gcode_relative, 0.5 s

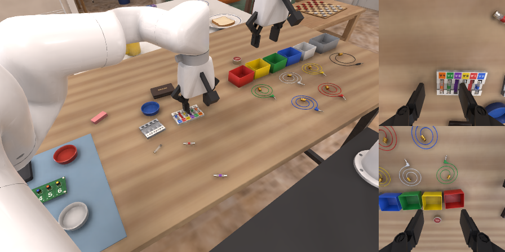R 497 -303 165, 0 0 -100, 11 99 0, 66. L 498 -39 34, 0 0 -100, 11 99 0, 62. Camera 54 255 476, 60 -36 -71, -55 -83 -5

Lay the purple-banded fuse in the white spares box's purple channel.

T2 G91 G1 X-68.6 Y27.9 Z29.0 A0.0 B0.0 C16.4 S66.1
